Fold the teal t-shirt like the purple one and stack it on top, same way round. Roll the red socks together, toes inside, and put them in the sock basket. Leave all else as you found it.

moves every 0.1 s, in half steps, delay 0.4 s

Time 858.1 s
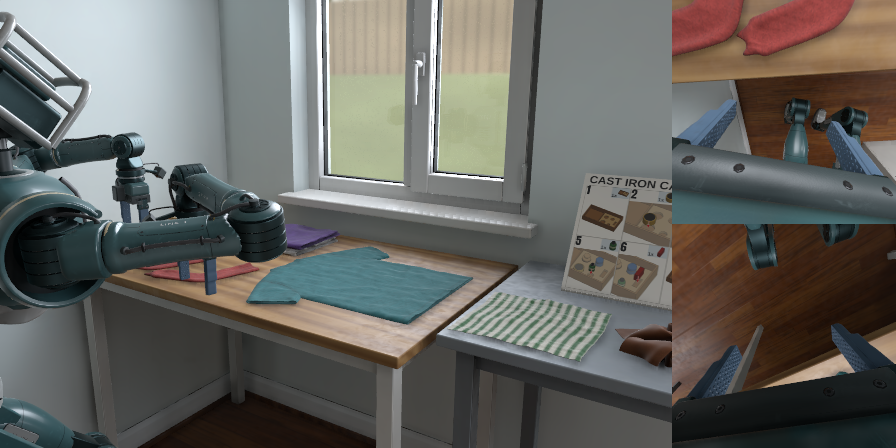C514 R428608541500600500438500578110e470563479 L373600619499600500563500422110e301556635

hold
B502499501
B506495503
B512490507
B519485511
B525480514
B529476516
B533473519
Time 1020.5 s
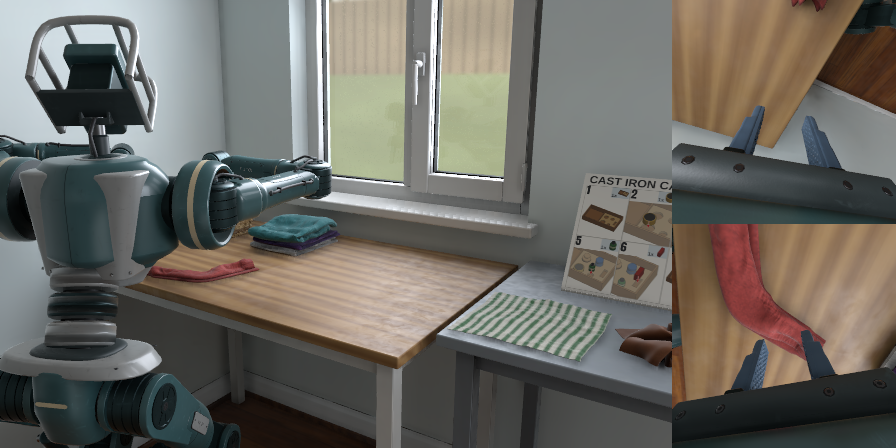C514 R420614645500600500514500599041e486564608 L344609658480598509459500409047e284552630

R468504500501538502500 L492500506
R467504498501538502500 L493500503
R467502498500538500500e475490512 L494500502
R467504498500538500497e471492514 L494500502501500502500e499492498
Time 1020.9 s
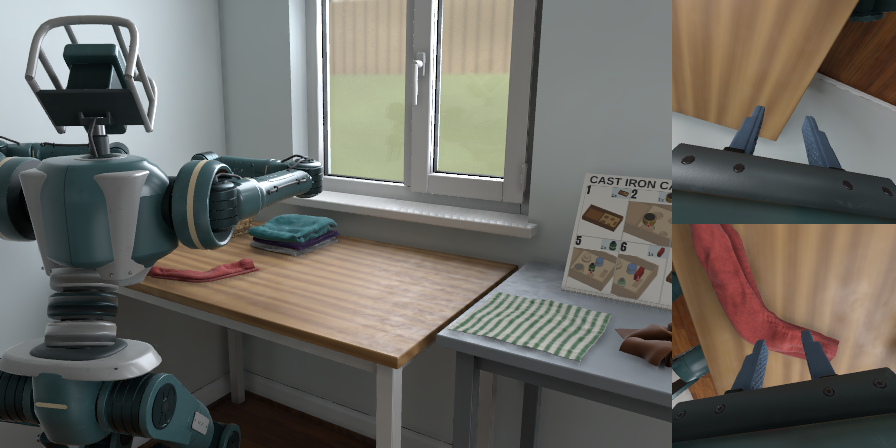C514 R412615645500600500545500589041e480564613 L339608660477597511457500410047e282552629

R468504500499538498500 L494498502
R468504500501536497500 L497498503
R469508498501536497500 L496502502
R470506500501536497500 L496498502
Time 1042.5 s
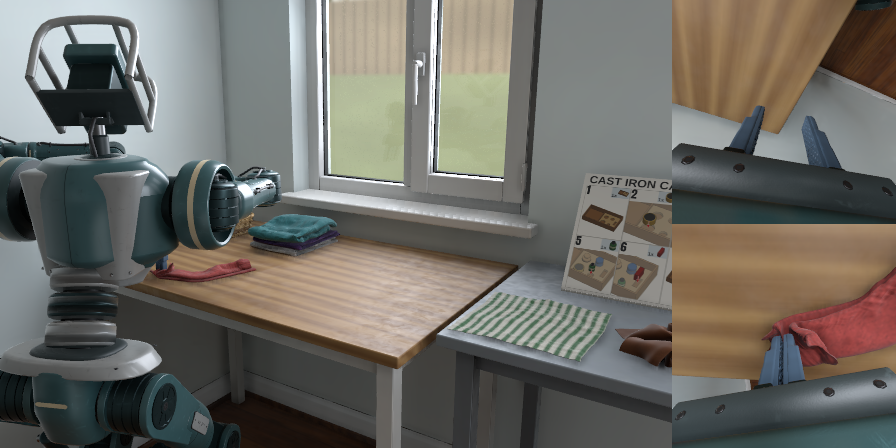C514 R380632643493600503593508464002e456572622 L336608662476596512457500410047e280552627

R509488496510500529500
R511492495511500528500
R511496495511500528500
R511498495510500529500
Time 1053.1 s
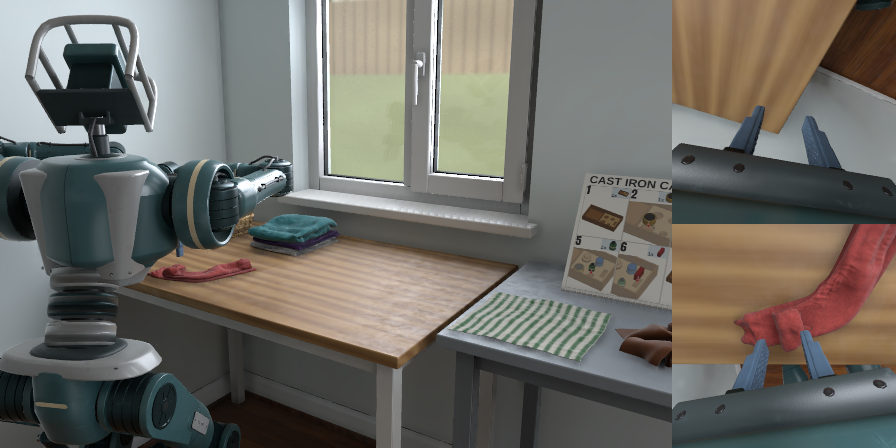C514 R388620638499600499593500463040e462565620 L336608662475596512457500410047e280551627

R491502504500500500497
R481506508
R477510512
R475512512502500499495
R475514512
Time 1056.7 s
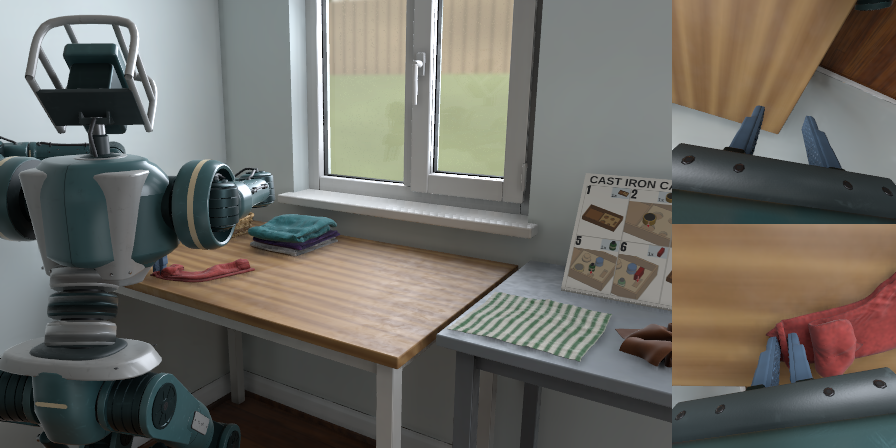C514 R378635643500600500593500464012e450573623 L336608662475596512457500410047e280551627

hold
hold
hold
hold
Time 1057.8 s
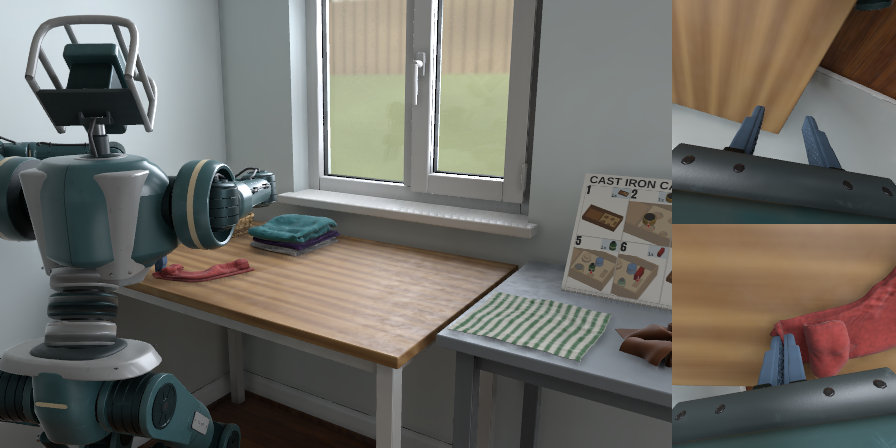C514 R379634643499600501593502464003e452573623 L336608662476596512457500410047e280552627

R511482495503502512500
R513482495504500516500
R515484494508500519500
R516484491508500520500
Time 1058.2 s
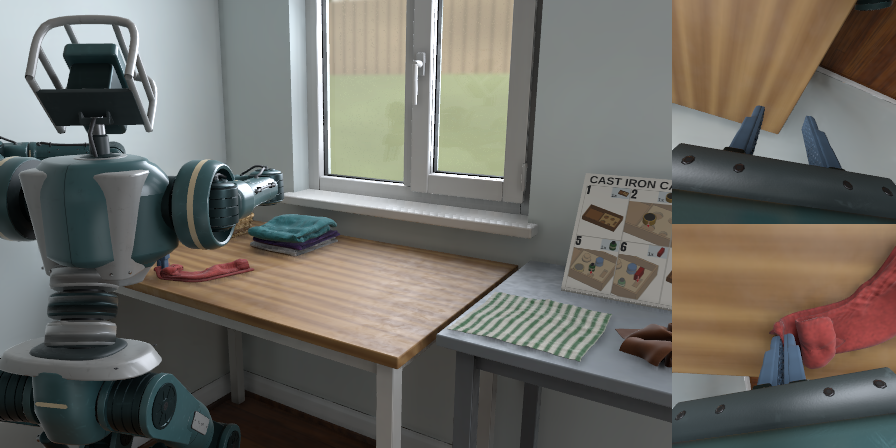C514 R381630642493600503593507464003e458571622 L336608662476596512457500410047e280551627

R518486491506500521500
R520488492506500521500
R519492492508500520500
R518498491509500522500
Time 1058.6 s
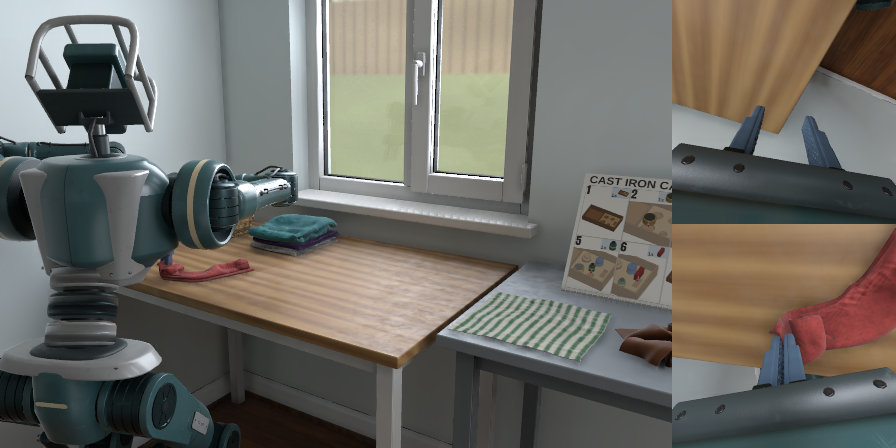C514 R384627641482598507591520464003e465571619 L336608662476596512457500410047e280551627

R518500491509500522500
R520502492509500522500
R519502492509500522500
R519504492506498521500
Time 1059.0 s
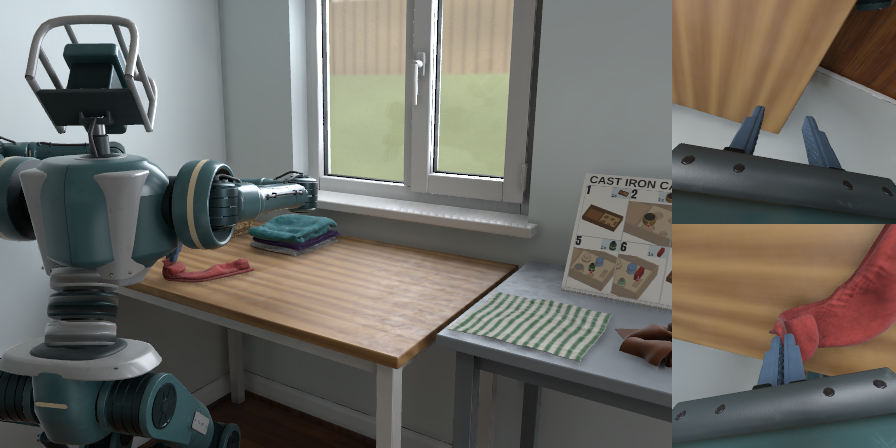C514 R388624639466593513587536466003e478574613 L336608662476596512457500410047e280551627

R517504493506498519500
R515506494508500519500
R514508492507500517500
R515508494506500515500
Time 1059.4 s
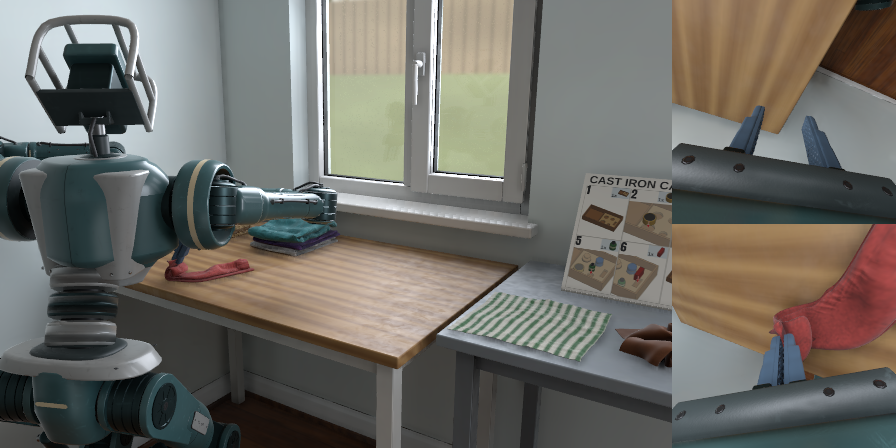C514 R392625637451585519579553469003e489579604 L336608662476596512457500410047e280551627

R511508495505500513500
R511510495505500513500
R509512496505500511500
R509510496504500509500
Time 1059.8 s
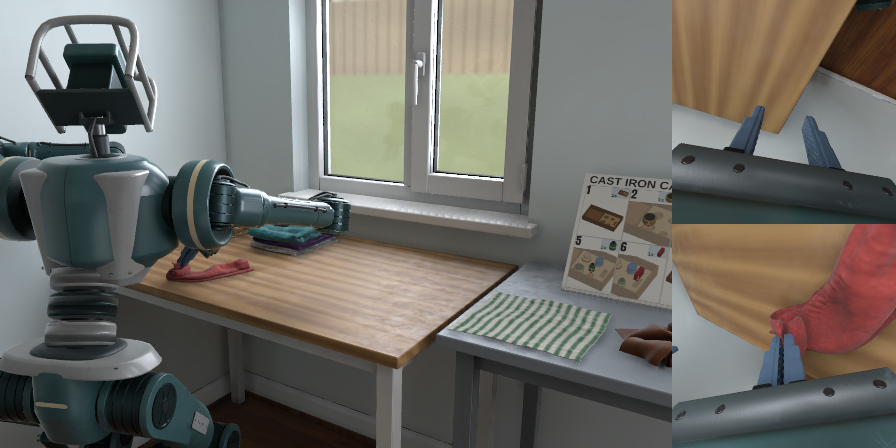C514 R395626635440577523571564472003e497584595 L336608662476596512457500410047e280551627

R505506496
hold
hold
hold
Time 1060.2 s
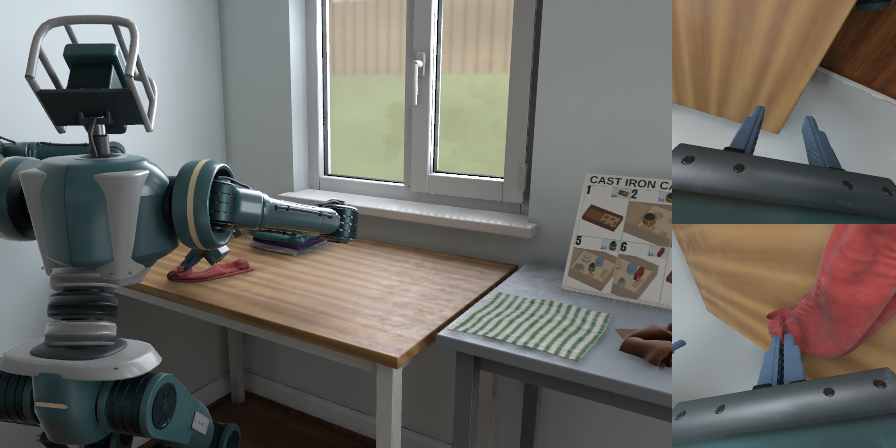C514 R398628634433570526565571475003e502587588 L336608662476596512457500410047e280551627

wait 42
R498504501499500498500
R496506502498500494510
R497504503496500491506
R499500503495500487506
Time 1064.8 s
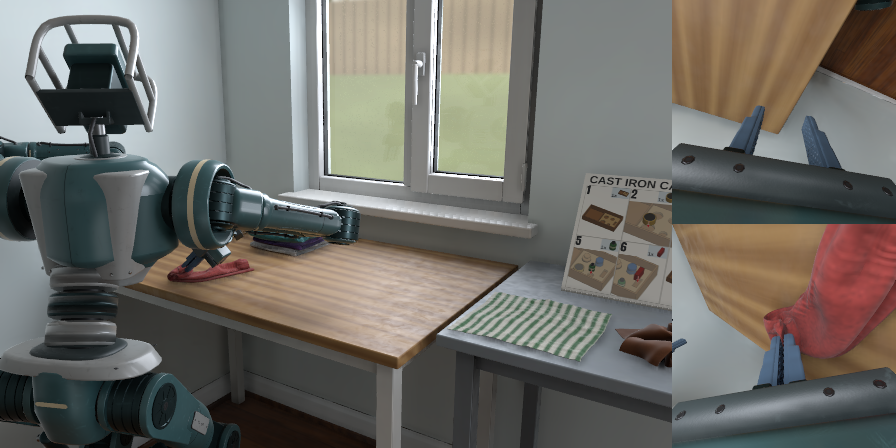C514 R398628634433569526564572475003e502587586 L336608662475596512457500410047e280551627

R502498499494500485500e488482524
R502496499494500485504
R504492498493500483500
R507490497492500481500
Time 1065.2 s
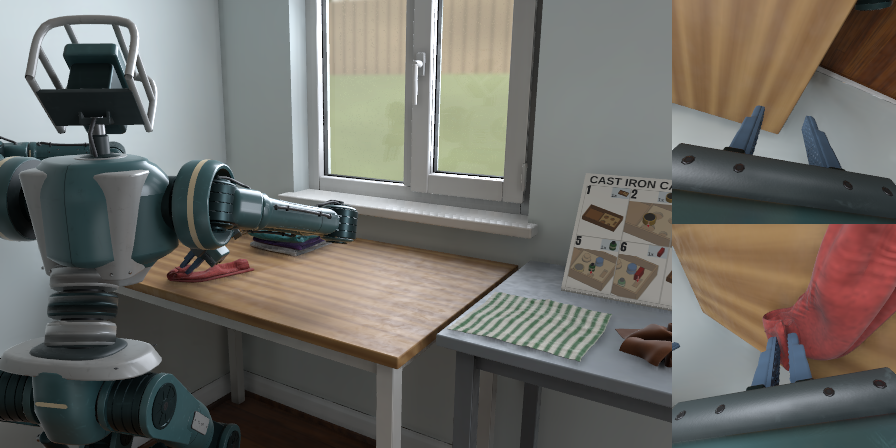C514 R398629634436573525568568473008e501587588 L336608662475596512457500410047e280551627

R509488496494500481500
R511488495494500481503
R511486495492500480500
R510484498492500480504
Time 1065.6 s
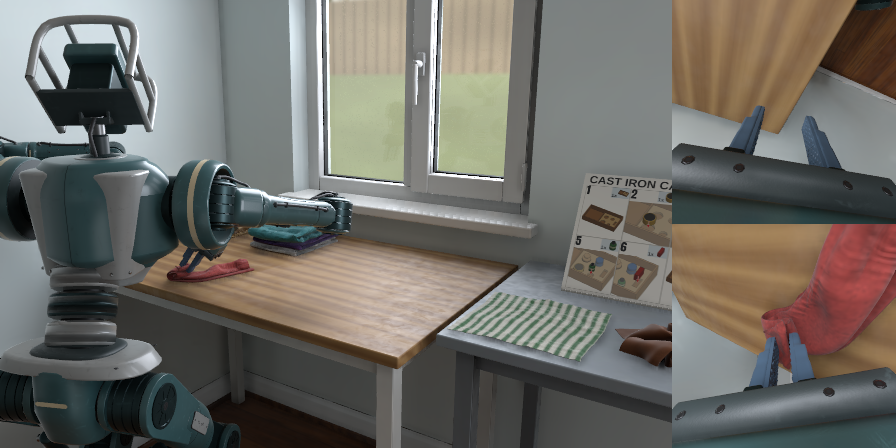C514 R398628634446582520576558470015e498583594 L336608662475596512457500410047e280551627

R502484499492500480500
R496482502491500478504
R490482502491500478500
R484482504491500478504
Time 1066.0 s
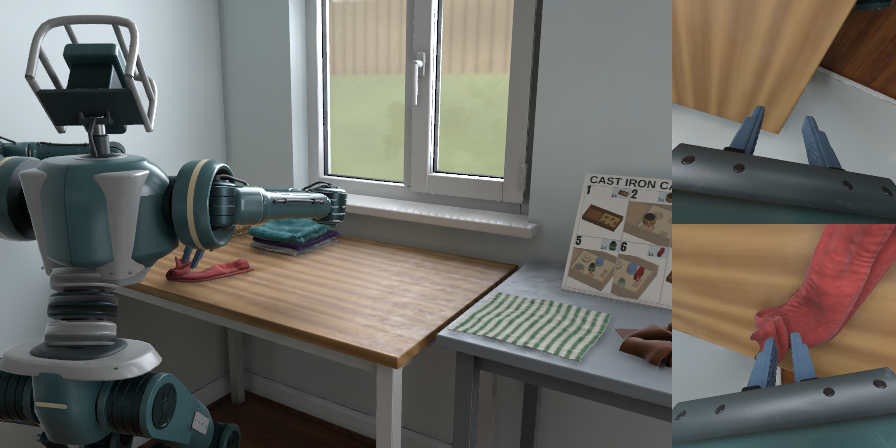C514 R401625633459590516584544467022e495578599 L336608662475596512457500410047e280551627

R483486507491500478500
R481490508491500478505
R481496508492500480500
R482500509495500483505
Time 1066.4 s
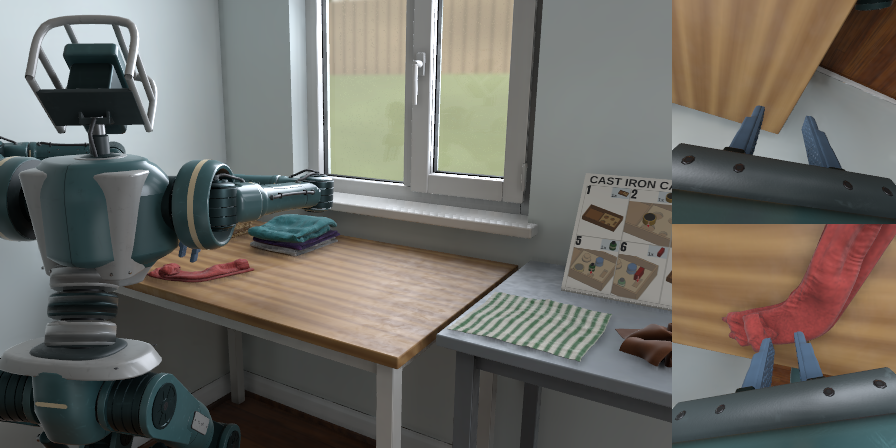C514 R400621633475596509590527465030e487572607 L336608662475596512457500410047e280551627

R480502510496500484500
R480502510494500485500
R487502505496500491500
hold
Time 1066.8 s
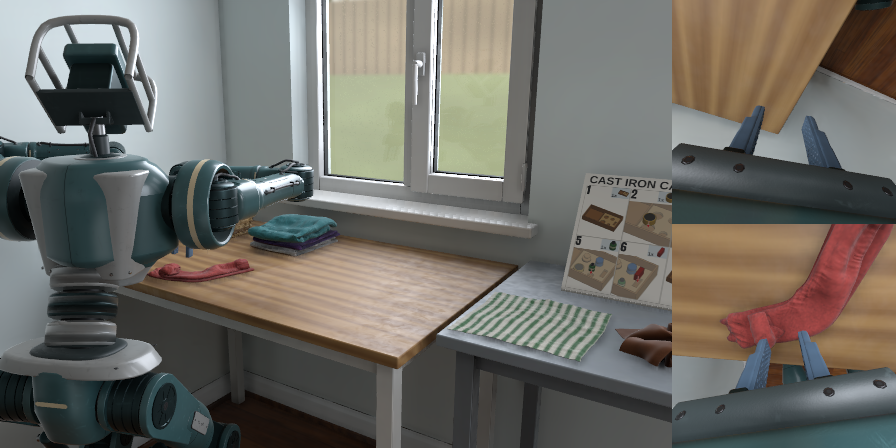C514 R395620636492600503593508464040e473567616 L336608662475596512457500410047e280551627

hold
R488500507500500500497
R473502513
R466504516
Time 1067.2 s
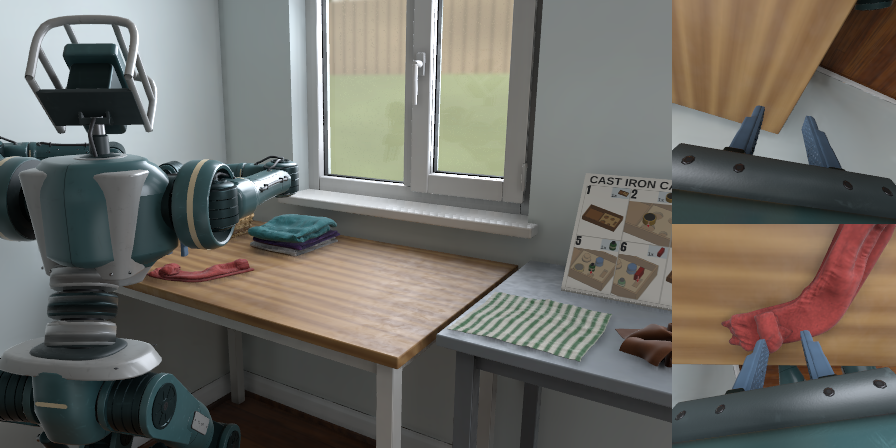C514 R392620637499600500593500464040e466565619 L336608662475596512457500410047e280551627

R464506517500500500495
R466508516
R469512515
R472514511
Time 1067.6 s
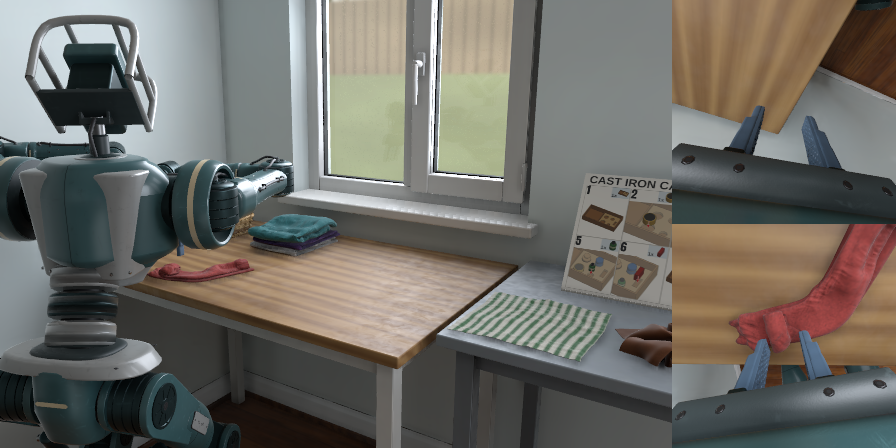C514 R389620639500600500593500464037e463565620 L336608662475596512457500410047e280551627

R478516509502500499497
R481522508
R485528506
R489530505
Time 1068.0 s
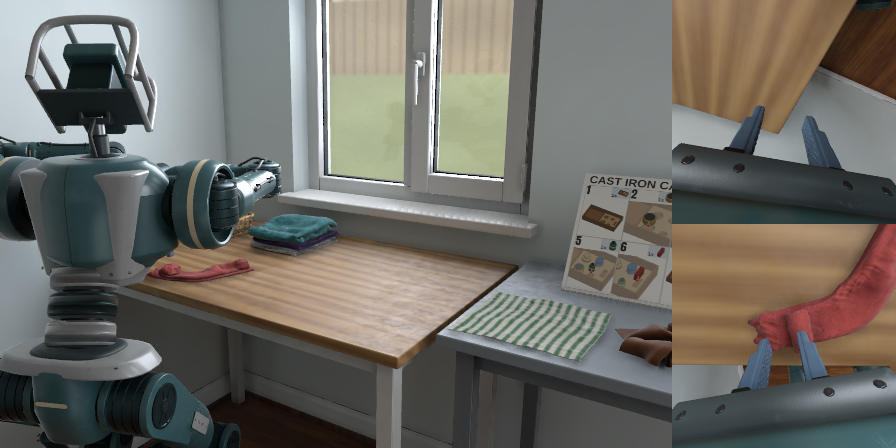C514 R381622642500600499593500464032e455566622 L336608662475596512457500410047e280551627

R493532503
R494530502
R496526502
R497516499
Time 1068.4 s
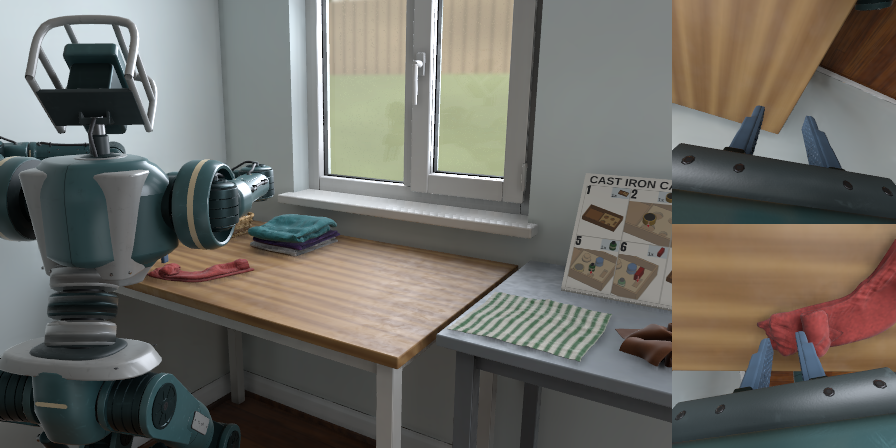C514 R378628644500600500593500464029e450569623 L336608662475596512457500410047e280551627

R500504500
hold
hold
R500500500
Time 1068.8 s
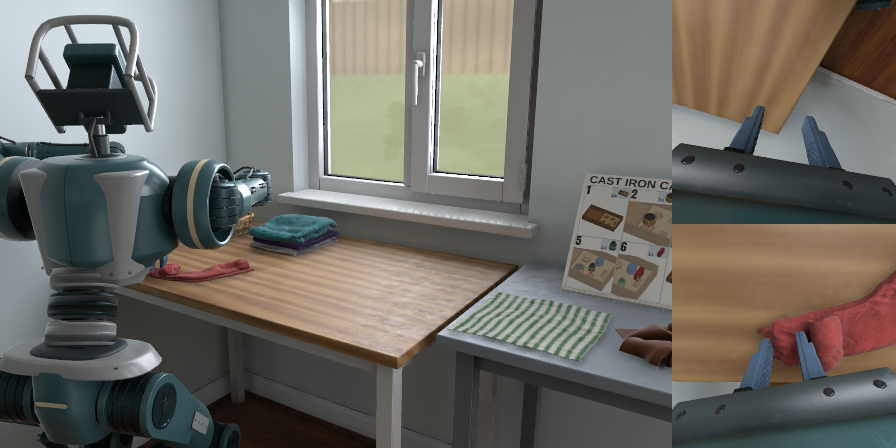C514 R376634644500600500593500464029e448573623 L336608662475596512457500410047e280551627

R500502500
R500504500
R500506500
R500506500
R500506500
R500506500500500500493
R500506500
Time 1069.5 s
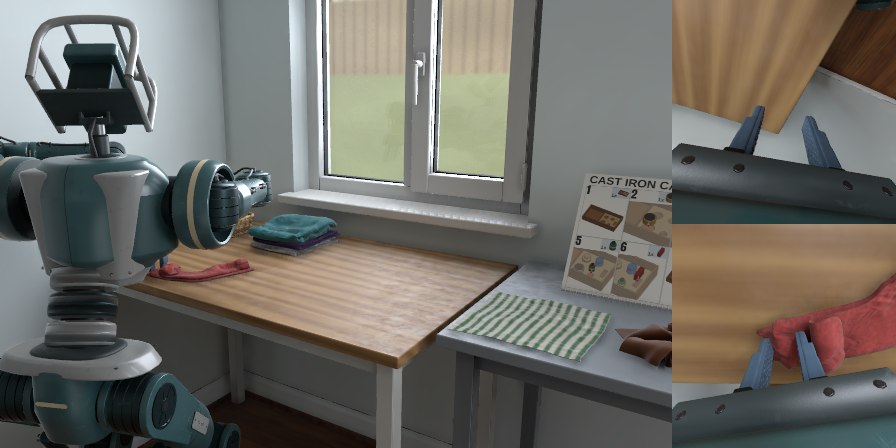C514 R377634644500600500593500464029e448573623 L336608662475596512457500410047e280551627

R502506499500500500490
R504506498
R504506498498500501493
R504506498
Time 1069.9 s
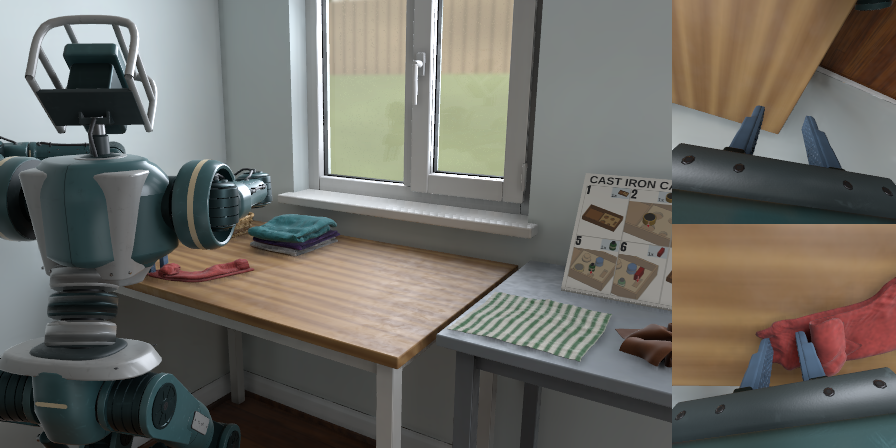C514 R377635644500600500593500464029e448573623 L336608662475596512457500410047e280551627

R503506497500500500497
hold
R504506498500500500495
R506506498
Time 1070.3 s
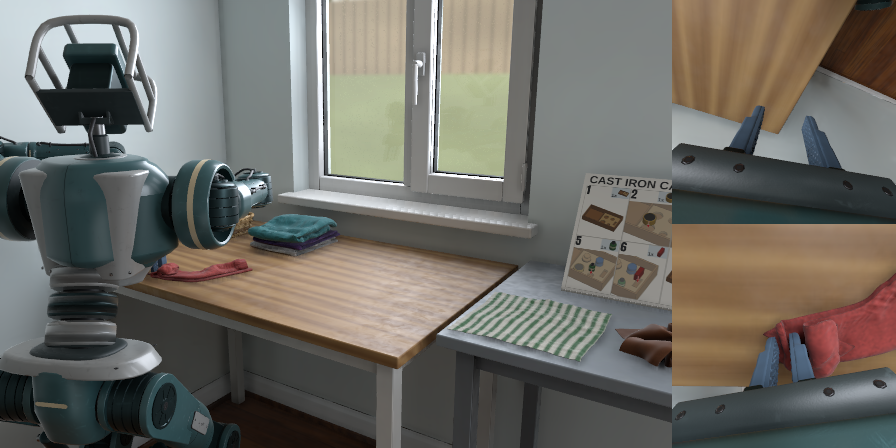C514 R377635644500600500593500464012e449573623 L336608662475596512457500410047e280551627

hold
hold
hold
R504504498
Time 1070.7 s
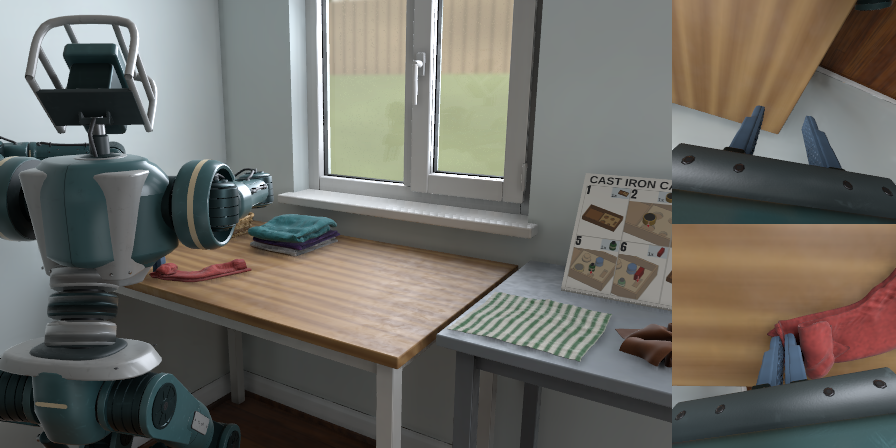C514 R377635644500600501593500464003e449573623 L336608662475596512457500410047e280551627

hold
hold
R502506499
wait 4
R502500499 L502500499498492496500
R502494499501500502500 L502500499498484494500
R502488499 L502502499497480493500
R502484499500500504500 L503502497498478490500
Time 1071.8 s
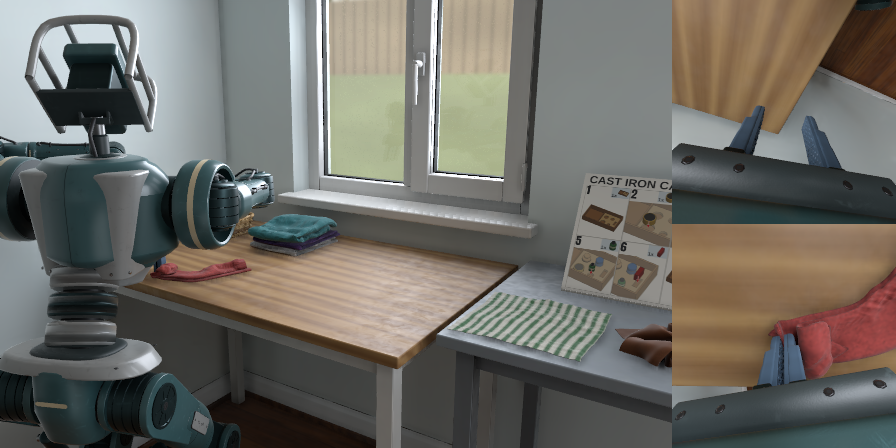C514 R378635644500600501593501464003e450573623 L336608662476596512457500410047e280551627

R502484499500500504500 L505502496497476488500
R504486498502500504500 L505502496495476489500
R504486498502500504500 L505502496495474489500
R504484498502500506500 L507500497497472488500
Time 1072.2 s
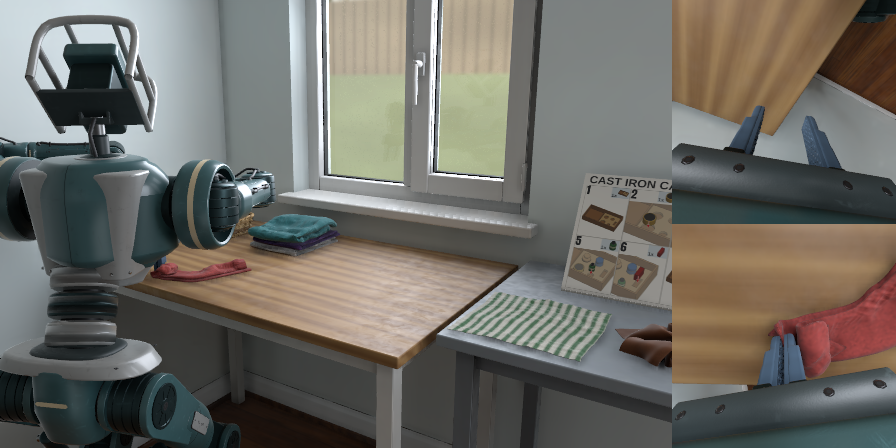C514 R378634644498600501593502464003e451572623 L336608662479597508468501405047e279552627

R505484496505500511500 L509502496497470486500
R507484497506500515500 L510502494497470486500
R511482495506500519500 L510502494497470486500
R513482495506500521500 L511502495497468486500e490500491
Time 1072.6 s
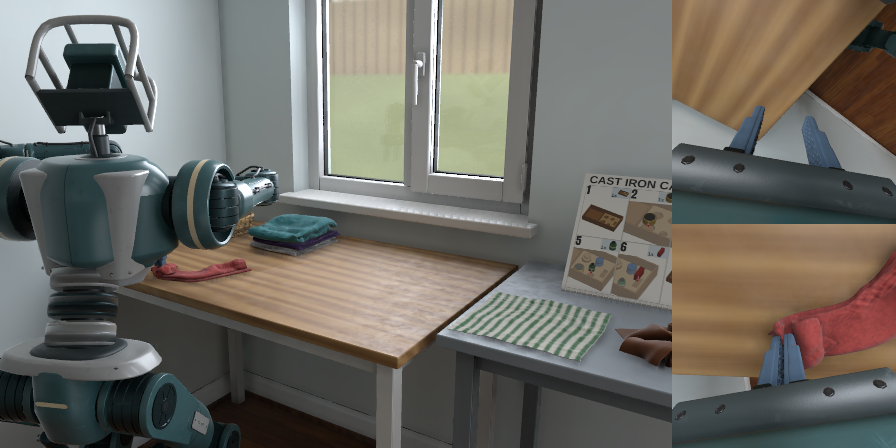C514 R379631643496600502593505464003e453572622 L337608661486599502485500401047e278553626

R517484493509500522500 L513502495494466485500
R519486492509500522500 L515502494496466484500
R519492492507500523500 L514504492496466484500
R519498492507498523500 L514504492494468485500
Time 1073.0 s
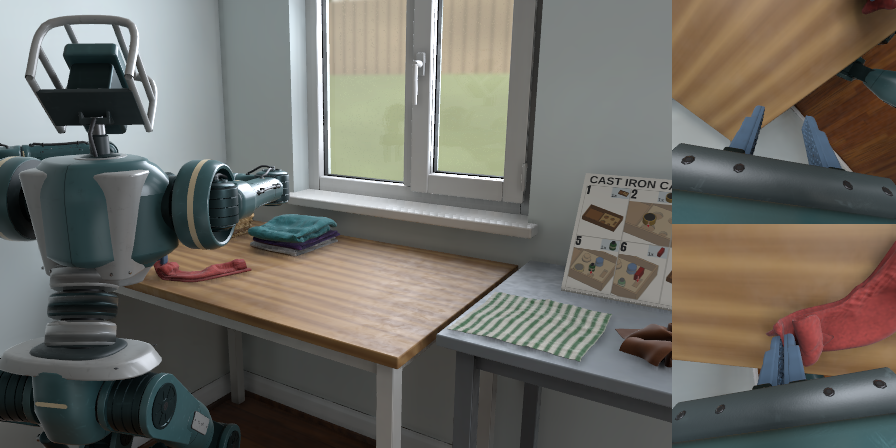C514 R381626642483598506592518464003e464572619 L339609660497600497511498401047e276555624

R520498492509500522500 L518504491490468487500
R522498491510500524500 L520506490487470490500
R522498491510500524500 L523508486485472491500
R522500491510500524500 L529508486485472491500
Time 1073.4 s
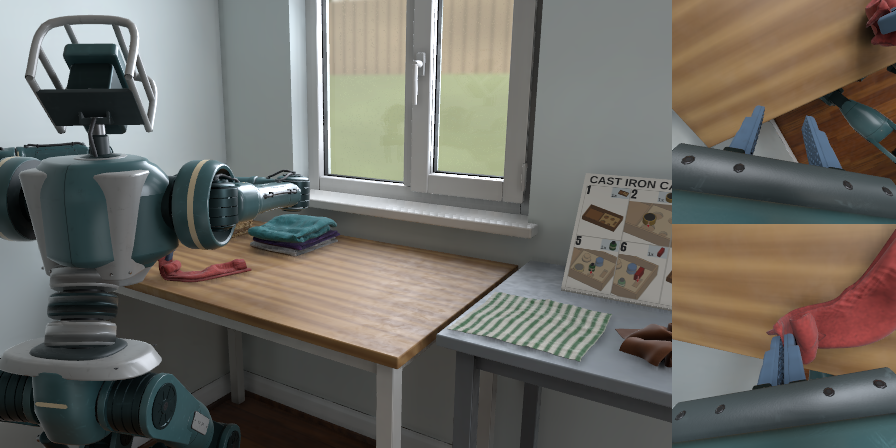C514 R385624641466593513587536466003e477576613 L343609658510599495536491407047e273557622

R519500492507500523500 L532510483487472490500
R519500492506500521500 L534512482487472490500e503502503
R517502493508500519500 L535512481485474491500
R515504494507500517500 L538512482485474491500
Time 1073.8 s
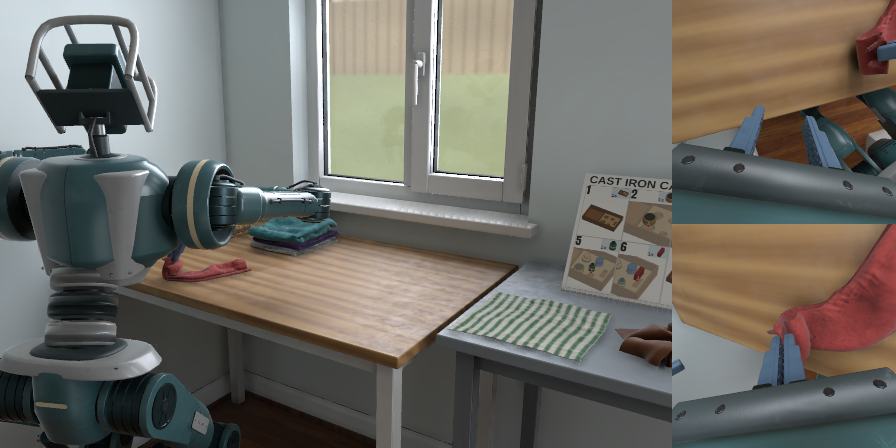C514 R389623639450584520579554469003e490581603 L347611656520597489555479419047e273558623

R514508497506500515500 L538514482488476492500
R513510495506500515500 L539514480488476492500
R513510495506500515500 L539512480488478492500
R513510495505500513500 L538512482490478491500
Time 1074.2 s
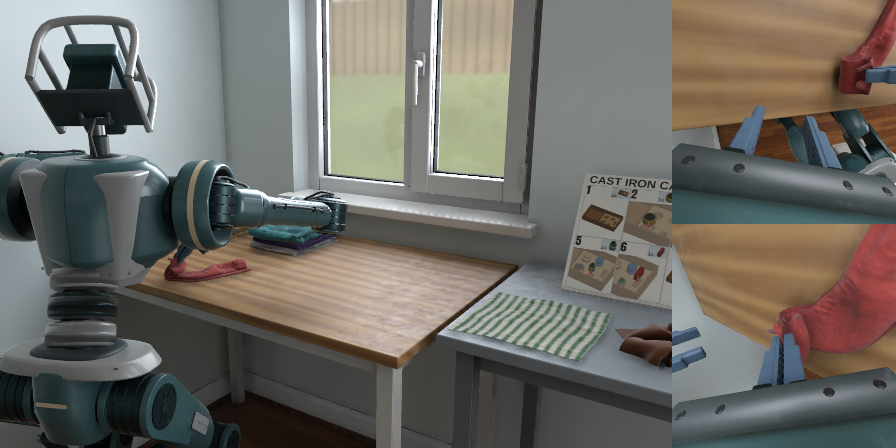C514 R393623637439576524570566472003e496585596 L354613652528595484567469433047e274559623

R511510495505500511500 L534514484491480493500
R507512497505500511500 L532512483491482493500
R507512497504500509500 L533510484491482493500
R507510497504500509500 L529510486493484494500e509502507
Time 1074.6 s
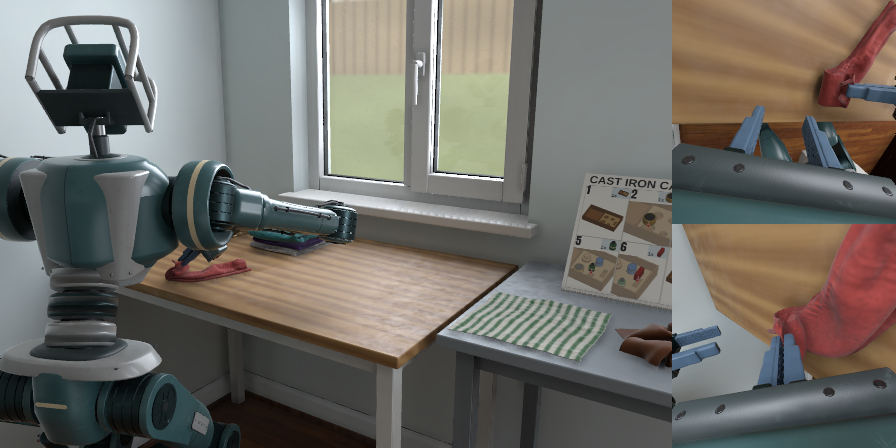C514 R396625636431567527562574476003e501588588 L363616648537591482576459450047e276561625

L516506491497492497500e503496503
L504502498
hold
hold
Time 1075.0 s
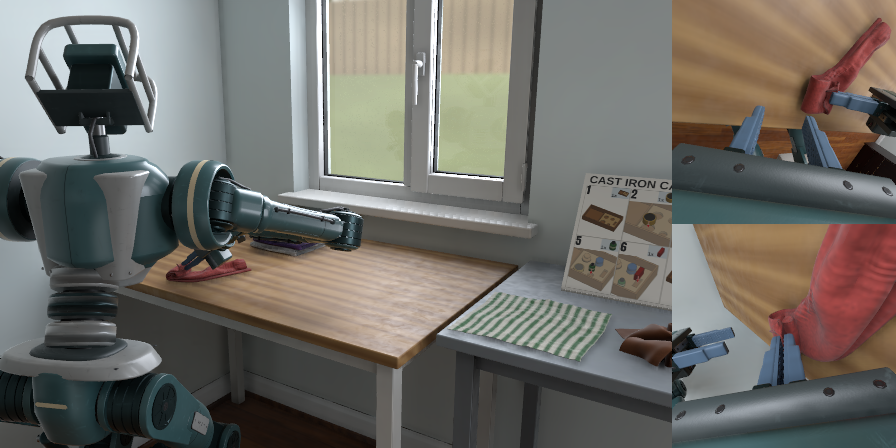C514 R398628635425559530555581479003e505590581 L371619644545587482581451466047e277563627

R500500500
hold
hold
hold
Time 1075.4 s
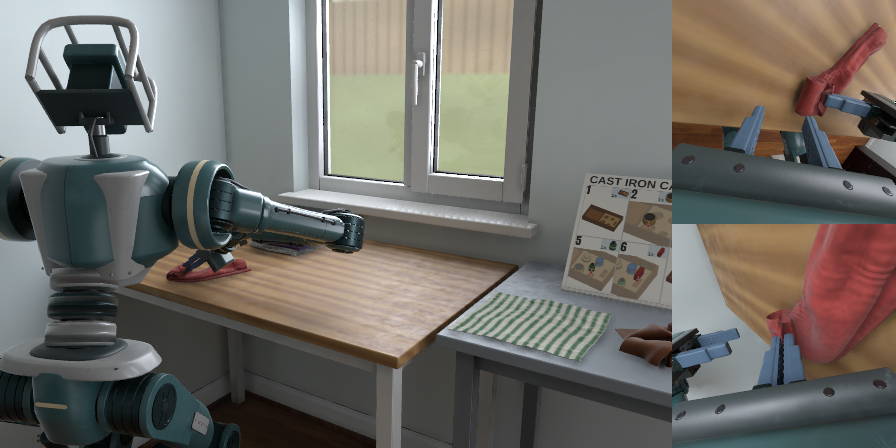C514 R398628635424558530554582479003e505591581 L372620644546587482581450469047e278563627

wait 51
R502500499 L506506498
R506500498498498501500 L513510495
R507500497 L517514493
R509500496 L519516492
R509500496499500498500 L519516492
R509500496 L519516492
R510500498 L520516492
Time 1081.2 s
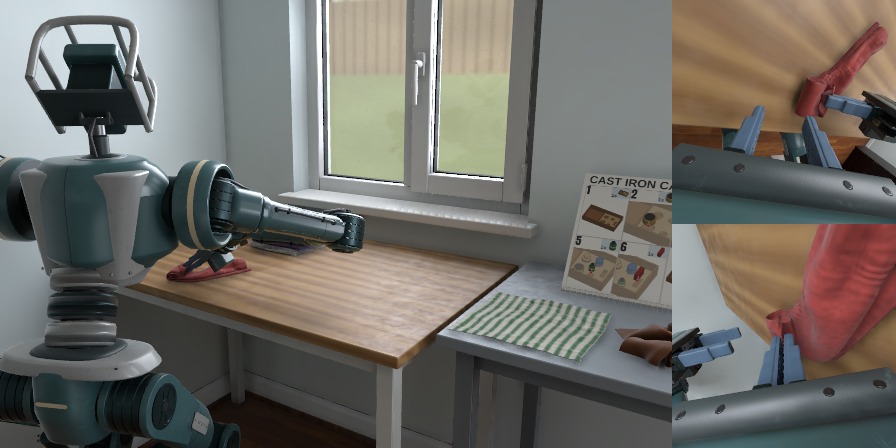C514 R399628635424558529554582479003e505590580 L374621643546587482581450468047e279563628

R510502498499500498500 L521516494499500498500
R510506498498500496500 L522516491
R509510496498500496500 L522514491
R507508497498500496500 L520512492
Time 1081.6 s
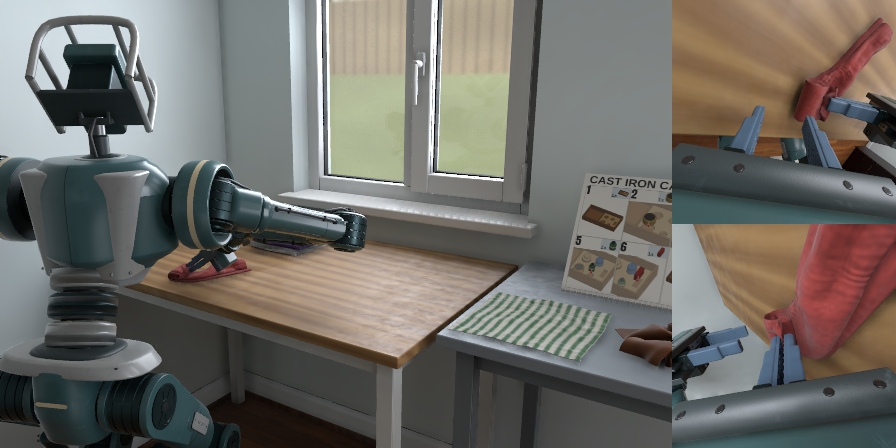C514 R401628634424559529555581478003e506589579 L378624641546587482581450468047e282565630

R504506498 L519510494
Re501494502 L517510493
L517510493
L515508494
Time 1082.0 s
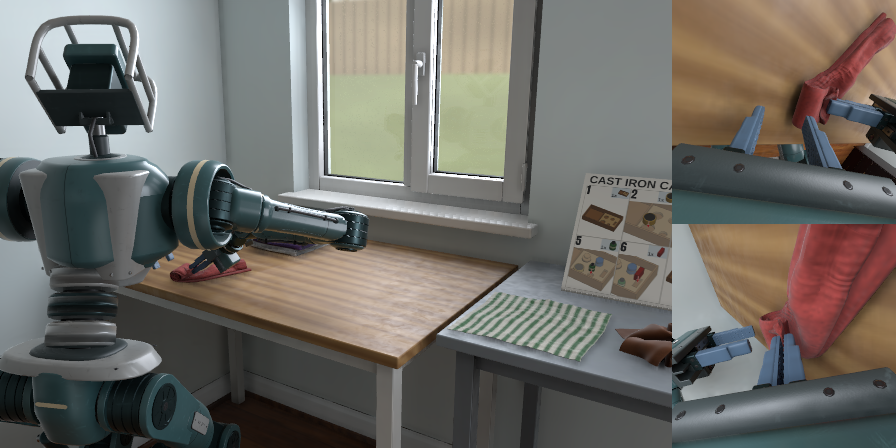C514 R403630633426561528557579478003e507589577 L383628639547586482581450468047e286567633

L511506495
L506502498
hold
hold
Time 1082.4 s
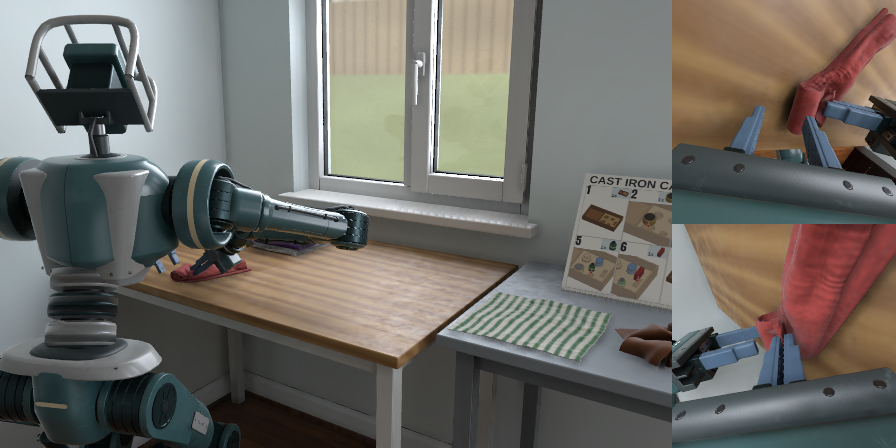C514 R404630633426561528557579478003e507588578 L387630638547586482581450469047e289567635

L506502498
L511504495500498500494
L513504495
L511502495500500500491
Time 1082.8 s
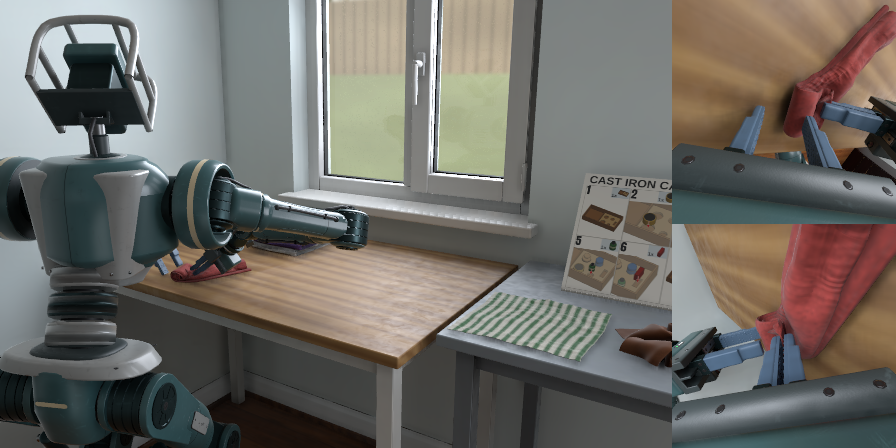C514 R404630633426561528557579478003e507588578 L388631638547586482581450469047e290568636

L509502496
L507504497500500500495
L506504498
L506502498500500500495e510492504
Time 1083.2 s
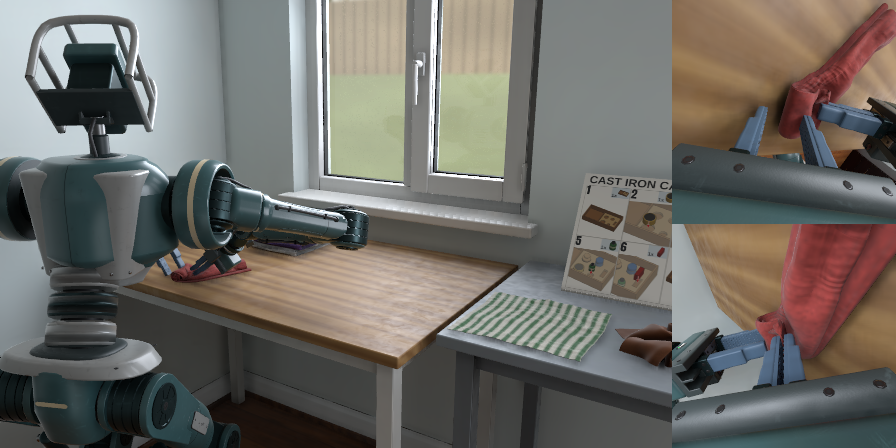C514 R404630633426561528557579478003e507588578 L390632637547586482581450469037e292568636

L506502498e508494503
L504502500500500500495
L504504498
L506504498500500500494
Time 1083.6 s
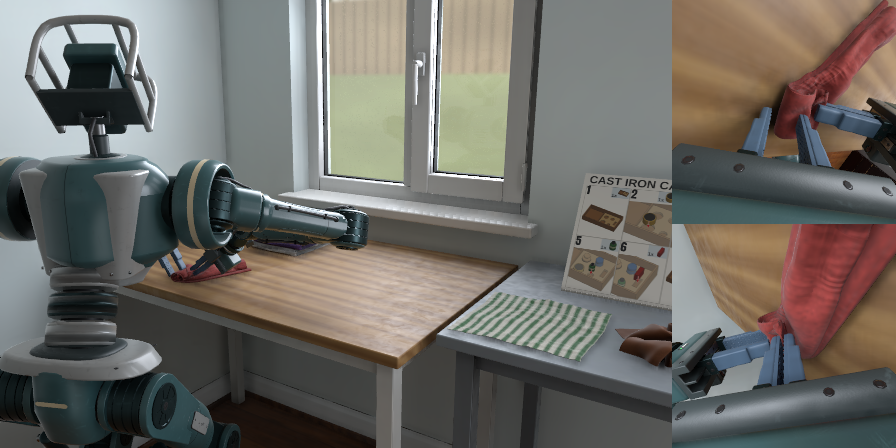C514 R404630633426561528557579478003e507588578 L392632636547587482581450469027e294568637

L506502498
L504502498500500500495
L504504498
L504504498500500500495
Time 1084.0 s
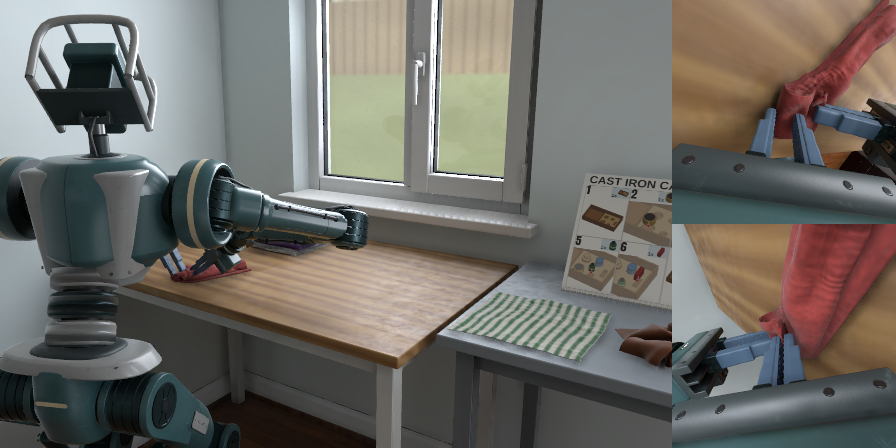C514 R404630633426561528557579478003e507588578 L393633636547587482581450469017e295568638

L504502498500500500495
L504502498
hold
hold
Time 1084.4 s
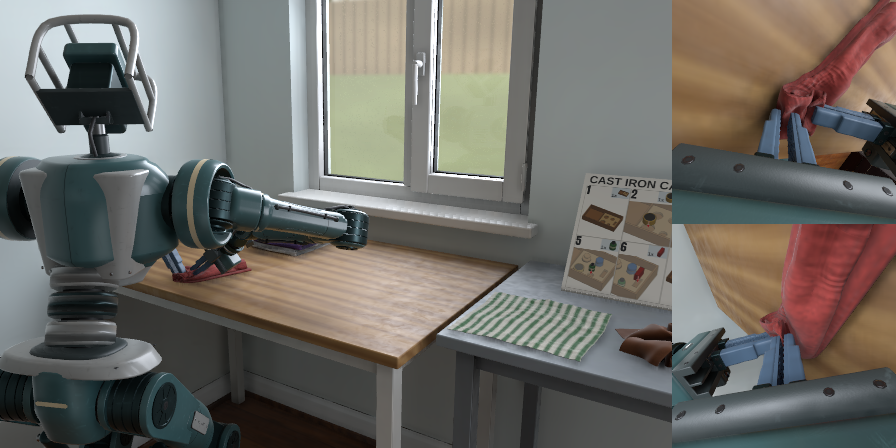C514 R404630633426561528557579478003e507588578 L394633635547587482581450469007e296568638

L500502500500500500490
hold
hold
R500500500500500500512
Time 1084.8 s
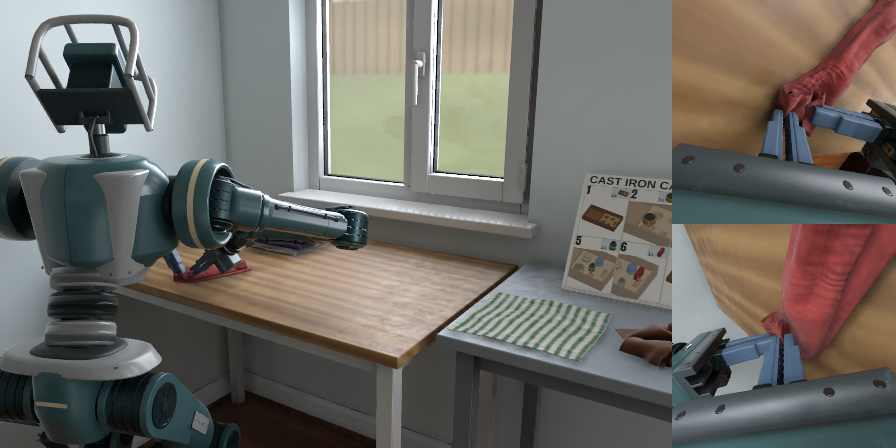C514 R404630633426561528557579478003e507588578 L395634635547586482581450469005e297568638

hold
R500498500502500499500
R502496499
R506494498
R507490497
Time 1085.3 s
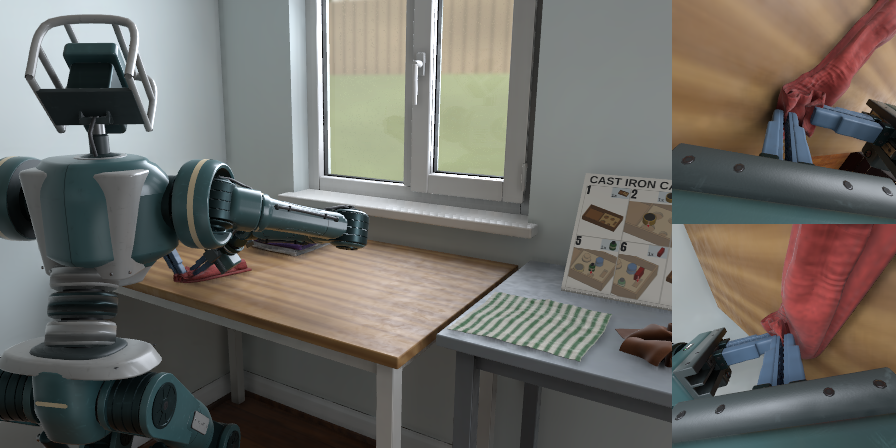C514 R404630633426561528557579478011e507588578 L395634635547586482581450469005e296568638

R510486498499500498500
R514484497
R516482496499500498500
R517480493498500496500
